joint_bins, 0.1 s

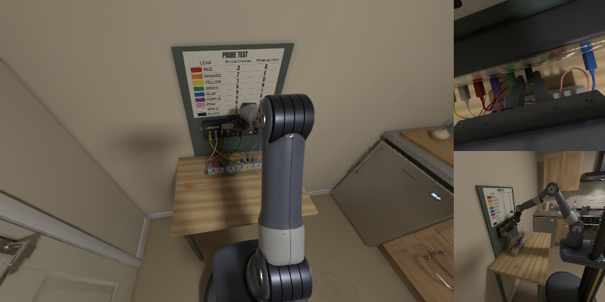R joints 3 40 72 3 40 -6, 676 -25 1078, 46 1 -89, 2 -100 0, 18. Torso joints 581. Base. Head -8 45. Camera 23 142 1609, 70 -10 -71, -14 -99 0

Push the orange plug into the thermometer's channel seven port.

125 122 133 136 132 110 41 128 128 128 128 128 128
